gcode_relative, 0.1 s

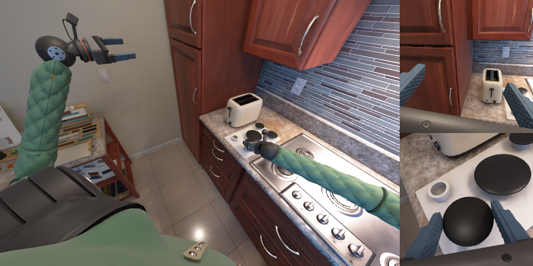R 778 1 79, 69 41 -59, 51 -86 0, 67. L 561 575 578, 91 -40 -7, -41 -88 -26, 110. Base. Head 26 44. Camera 135 40 702, 65 31 -69, 44 -90 0

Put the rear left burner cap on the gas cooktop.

T1 G91 G1 X-0.1 Y0.4 Z1.1 A0.0 B0.0 C0.0 S57.1
